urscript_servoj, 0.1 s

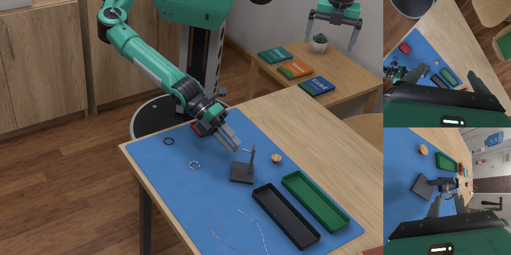R joints 81 -9 -95 53 -82 19 -101, 721 320 111, 35 82 -45, 24 39 89, 34. L joints -11 121 23 94 121 -97 15, 491 512 372, 0 0 -100, 0 100 0, 110. Torso joints 527. Camera 1748 441 1039, -74 -18 -65, -29 95 7
servoj([1.4140, -0.1567, -1.6519, 0.9172, -1.4332, 0.3376, -1.7608]) # right
rq_move(177) # right
servoj([-0.1939, 2.1079, 0.4094, 1.6408, 2.1112, -1.6928, 0.2687]) # left
rq_move(0) # left
set_torso([0.527])

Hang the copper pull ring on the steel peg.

servoj([1.4104, -0.1684, -1.6510, 0.9043, -1.4327, 0.3382, -1.7654]) # right
rq_move(255) # right
